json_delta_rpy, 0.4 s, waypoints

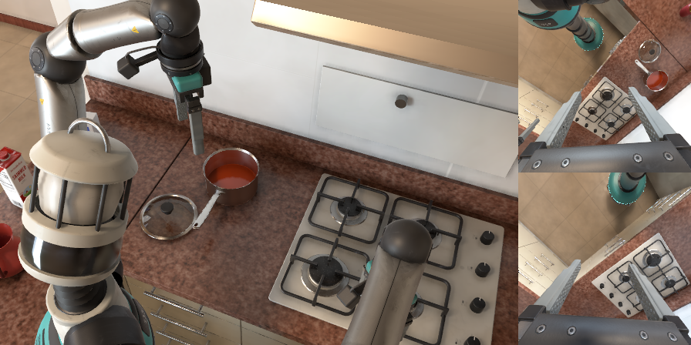R 444 -179 502, 0 0 -100, 0 100 0, 80. L 251 179 698, 0 0 -100, 0 100 0, 80. Camera 103 -467 1324, 26 61 -75, 92 -39 1

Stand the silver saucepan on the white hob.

{"left": {"position": {"x": -1.1, "y": 0.7, "z": -12.0}, "rotation": {"roll": -0.1, "pitch": 0.5, "yaw": 0.5}}}
